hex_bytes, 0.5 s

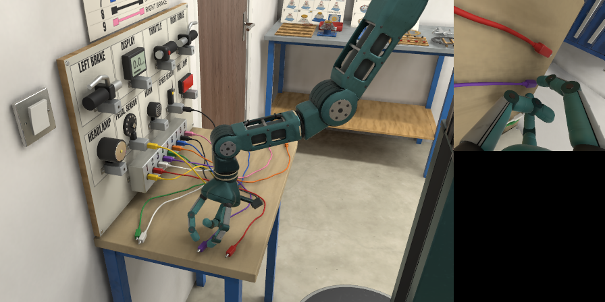R -51 671 746, -32 77 -55, -40 -64 -66, 34, tips 0 29 106, 20 12 152, -20 12 152. Base. Camera 1511, 0 50 87, 100 0 0

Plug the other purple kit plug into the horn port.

7F77C584F800800800C47800800800800800800800800800800800800
